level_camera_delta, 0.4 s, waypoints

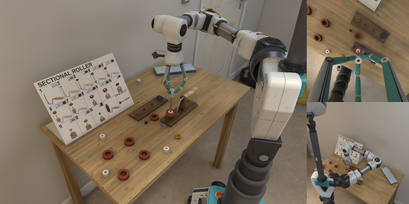R 89 590 887, 0 100 0, 67 0 74, 18, tips 0 -13 198, 14 9 199, -13 8 199. Base. Camera 1555, 0 59 80, 100 -1 0

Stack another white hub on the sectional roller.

R500553499500500500499t500521492i470482486m530483486 B500500500
